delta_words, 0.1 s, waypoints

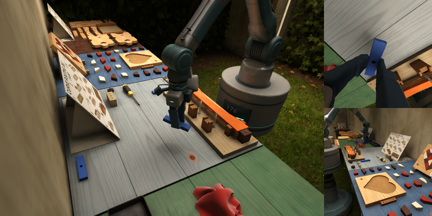R 81 479 600, 11 99 1, 42 -5 91, 25. Base. Camera 597, 2 58 82, 100 -3 0

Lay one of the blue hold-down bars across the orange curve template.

R right 37 up 5 away 17 tipaway 1 ccw 11 tipright 2 close 25 B500500500
